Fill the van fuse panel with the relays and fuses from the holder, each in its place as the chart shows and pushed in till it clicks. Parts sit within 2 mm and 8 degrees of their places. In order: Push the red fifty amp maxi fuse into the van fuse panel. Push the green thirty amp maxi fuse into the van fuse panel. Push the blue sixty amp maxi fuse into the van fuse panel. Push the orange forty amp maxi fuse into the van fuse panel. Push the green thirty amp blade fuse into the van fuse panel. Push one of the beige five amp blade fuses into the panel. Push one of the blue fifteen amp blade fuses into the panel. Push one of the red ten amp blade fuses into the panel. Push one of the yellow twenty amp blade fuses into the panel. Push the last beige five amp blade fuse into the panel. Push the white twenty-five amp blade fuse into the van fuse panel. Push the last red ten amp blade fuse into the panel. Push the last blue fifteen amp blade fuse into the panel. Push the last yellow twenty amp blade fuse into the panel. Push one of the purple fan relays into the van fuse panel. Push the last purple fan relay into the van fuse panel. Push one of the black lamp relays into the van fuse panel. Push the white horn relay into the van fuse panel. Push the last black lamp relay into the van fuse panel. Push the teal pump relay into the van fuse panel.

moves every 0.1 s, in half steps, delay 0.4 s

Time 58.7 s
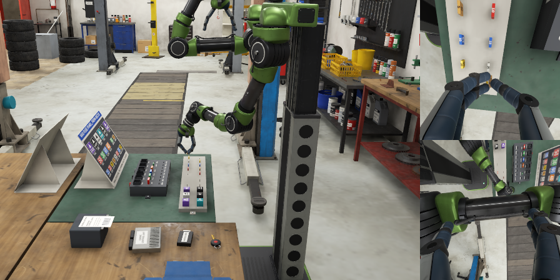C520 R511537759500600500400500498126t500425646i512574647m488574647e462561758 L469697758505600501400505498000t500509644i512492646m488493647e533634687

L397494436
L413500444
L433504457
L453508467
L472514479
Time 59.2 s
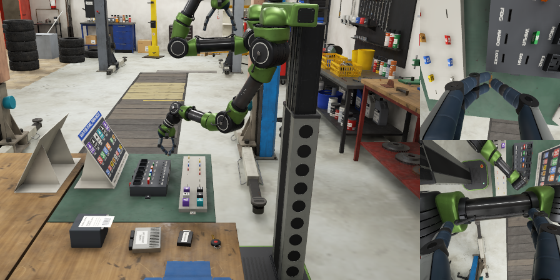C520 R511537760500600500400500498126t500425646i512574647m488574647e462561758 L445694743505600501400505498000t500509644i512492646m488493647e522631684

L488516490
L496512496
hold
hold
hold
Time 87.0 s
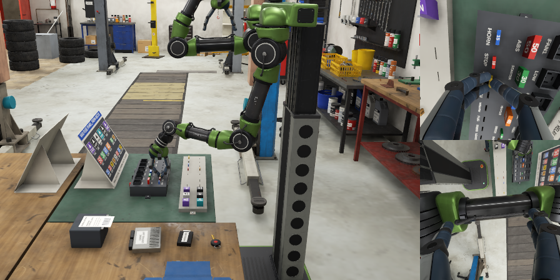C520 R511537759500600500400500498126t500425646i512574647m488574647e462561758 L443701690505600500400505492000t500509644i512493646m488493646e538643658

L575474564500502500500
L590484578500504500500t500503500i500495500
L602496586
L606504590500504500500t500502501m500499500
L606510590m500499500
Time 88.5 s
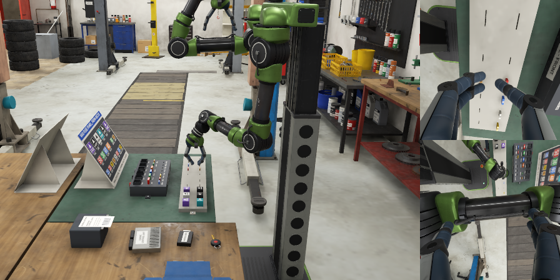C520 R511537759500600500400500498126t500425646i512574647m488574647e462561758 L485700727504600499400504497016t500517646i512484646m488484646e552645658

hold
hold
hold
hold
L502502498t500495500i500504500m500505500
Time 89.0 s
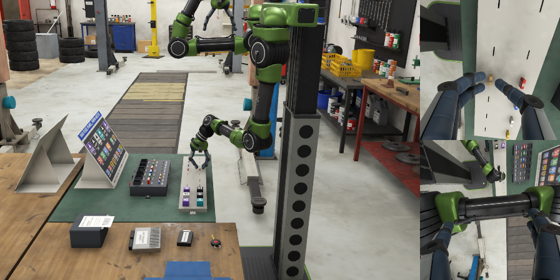C520 R511537759500600500400500498126t500425646i512574647m488574647e462561758 L489707730505600499400505498016t500517646i512484646m488484646e552645659

L502504498502500498500
Lt500495500i500504500
Lt500495500i500504500m500505500
Lt500495500i500504500m500505500
L500496498t500495500i500504500m500505500
L496480496t500499500i500505500m500501500
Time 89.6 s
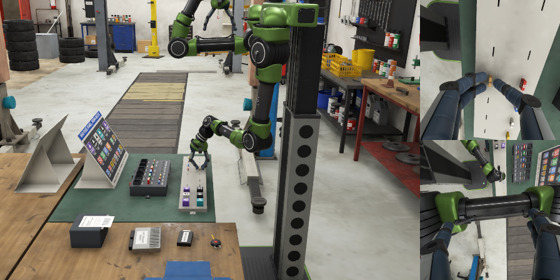C520 R511537759500600500400500498126t500425646i512574647m488574647e462561758 L489708730505600500400505498009t500513646i512487646m488488647e552645659

L488462490t500496498i500502499m500503499
L463448473t500491496i500505498m500506497
L435444455t500486493i500507496m500510495
L411450438i500509496m500510495
L398460428t500487494i500510496m500510496
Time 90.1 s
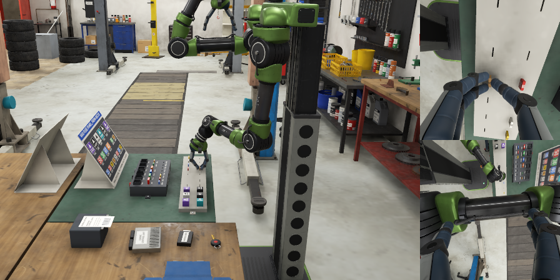C520 R511537759500600500400500498126t500425646i512574647m488574647e462561758 L488707730506600500400506498002t500510646i512491647m488491647e552645659

L392470424t500492496i500507497m500507497
L390476422
L390482422t500490496i500508497m500508497
L392486424t500491496i500507497m500507497
L401492432
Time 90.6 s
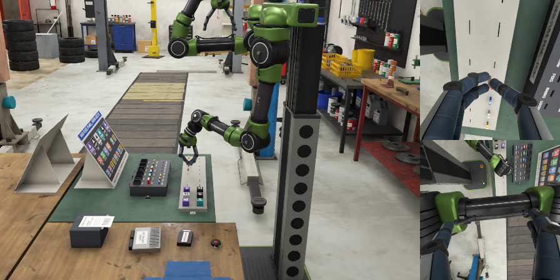C520 R511537759500600500400500498126t500425646i512574647m488574647e462561758 L473697719506600501400506498000t500508645i512490646m488492646e549645658

L415496440t500490496i500508497m500508497
L435504455t500491496i500507497m500507497
L455510465
L474514479
L490518490
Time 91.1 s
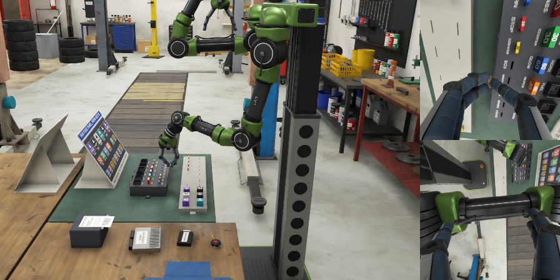C520 R511537759500600500400500498126t500425646i512574647m488574647e462561758 L451694704506600501400506498000t500508645i512491646m488492646e540643660

hold
hold
hold
hold
L500504498500512502500
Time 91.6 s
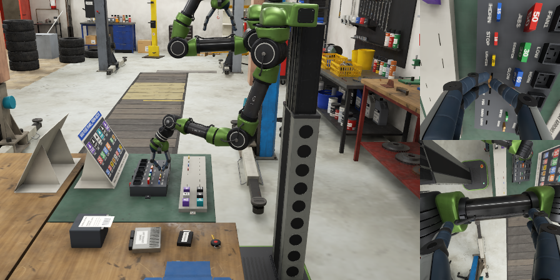C520 R511537759500600500400500498126t500425646i512574647m488574647e462561758 L443697699506600500400506498000t500508645i512491646m488492646e535642661

L500508498498522502500
L500512498498522502500
L502512498
L502510500
hold
hold
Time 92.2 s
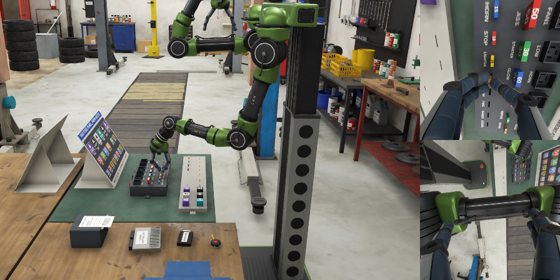C520 R511537759500600500400500498126t500425646i512574647m488574647e462561758 L443698699505600500400505503000t500508645i512491646m488492646e535642660

hold
L504508498t500490496i500509497m500509497
L504516498t500485493i500512495m500512495
L504524498t500484492i500514494m500513494
L506528498t500481490i500515493m500515493
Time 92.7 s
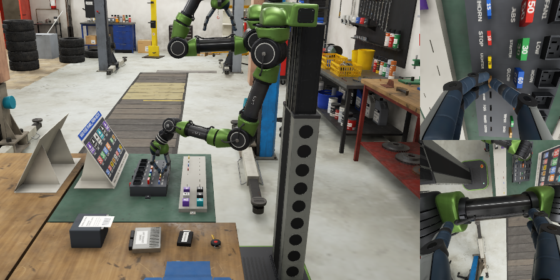C520 R511537759500600500400500498126t500425646i512574647m488574647e462561758 L443700699505600499400505508000t500508645i512491646m488492646e536642660

L506528498t500480489i500517492m500517492
L506524498t500478488
L506516498
L506506498t500479489
L506500498
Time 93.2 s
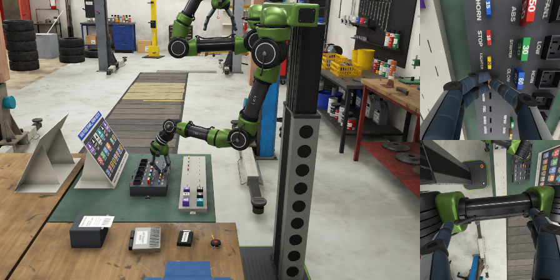C520 R511537759500600500400500498126t500425646i512574647m488574647e462561758 L442701699504600499400504509000t500508644i512491646m488493646e536642660

L506494500
L506494500
L504494500
hold
hold
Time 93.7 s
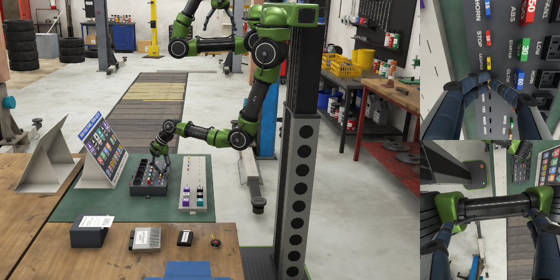C520 R511537759500600500400500498126t500425646i512574647m488574647e462561758 L442701699504600499400504509000t500507644i512491646m488492646e535642660

L504496500t500489495i500508497m500509497
Lt500499500i500499500m500500501
L504486500t500501500i500498500m500498500
L506474504t500502499i500497499m500497499
L519466530502498500500t500503499i500497500m500496499
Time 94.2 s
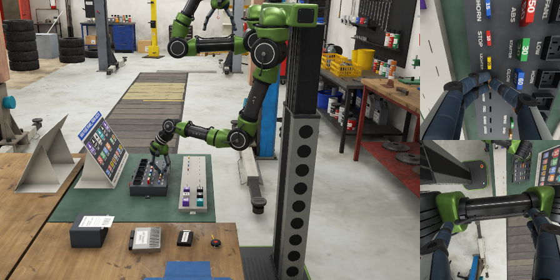C520 R511537759500600500400500498126t500425646i512574647m488574647e462561758 L442701699505600499400505509000t500508645i512492646m488493646e536642660

L537468563500496500500t500506499i500495500m500494500
L552480593500494500500t500506501
L562490611500494500500m500496501
L565498621500494500500t500502501i500498501
L567504626500494500500
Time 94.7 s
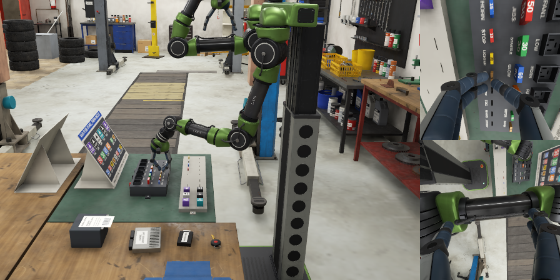C520 R511537759500600500400500498126t500425646i512574647m488574647e462561758 L444697701505600499400505508005t500511645i512488646m488489646e536642660

L569508626502494498500t500501500m500499500
L569512624502494498500
L569516622502494500500
L567520620500494500500
L562526607500494500500
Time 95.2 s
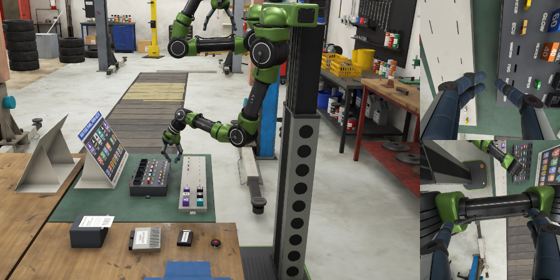C520 R511537759500600500400500498126t500425646i512574647m488574647e462561758 L456695724504600499400505504015t500516645i512484647m488485647e537642667

L552530591
L537534563502496500500
L523536539
L512534516
L506528504
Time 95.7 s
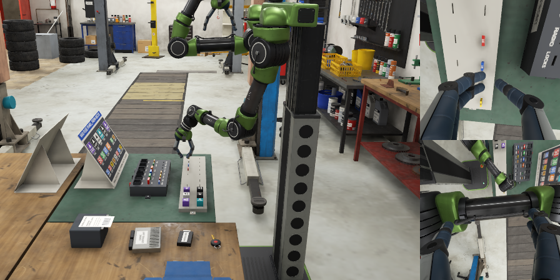C520 R511537760500600500400500498126t500425646i512574647m488574647e462561758 L470700749505600499400505499016t500517645i512484647m488484647e536638678

L502516500
hold
L502502500
hold
hold
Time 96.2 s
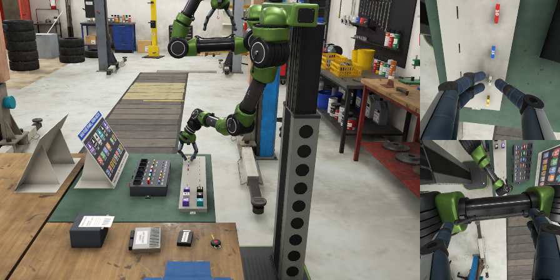C520 R511537759500600500400500498126t500425646i512574647m488574647e462561758 L473707755505600500400505498016t500517645i512484647m488484647e535636684

hold
L502500498t500495500i500506500m500505500
L502502496
Lt500495500i500506500m500505500
L502502498t500495500i500506500m500506500
Lt500495500i500506500m500505500
